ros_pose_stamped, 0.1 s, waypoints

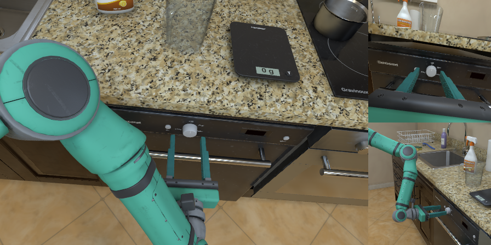R 50 -658 787, 72 -69 -11, -69 -72 0, 68. Camera -124 -390 1342, 33 -45 -83, -68 -73 12
pose: {position: {x: 0.0499, y: -0.6576, z: 0.7865}, orientation: {x: 0.691, y: -0.275, z: 0.620, w: 0.249}}
gripper: {position: 0.0679}

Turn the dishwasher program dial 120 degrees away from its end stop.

pose: {position: {x: 0.0630, y: -0.6811, z: 0.7764}, orientation: {x: 0.661, y: -0.272, z: 0.646, w: 0.267}}
